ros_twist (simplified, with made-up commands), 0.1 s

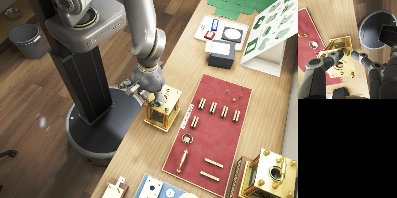R 473 -53 168, 0 0 -100, -100 2 0, 19, tips 0 -22 175, 30 117 163, 0 20 177, -30 115 165. Base. Camera 799 -410 885, -38 41 -83, 75 66 -1

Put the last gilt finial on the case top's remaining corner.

twist: {linear: {x: 0.001, y: 0.000, z: 0.080}, angular: {x: 0.00, y: 0.00, z: 0.00}}
gripper: {position: 0.024}
thumb: {thumb_x: 0.000, thumb_y: -0.011, thumb_z: 0.000}
index: {index_x: 0.000, index_y: 0.007, index_z: -0.010}
middle: {middle_x: 0.000, middle_y: 0.012, middle_z: 0.000}
ring: {ring_x: 0.000, ring_y: 0.000, ring_z: 0.000}
cmd_vel: {linear: {x: 0.000, y: 0.000}, angular: {z: 0.00}}
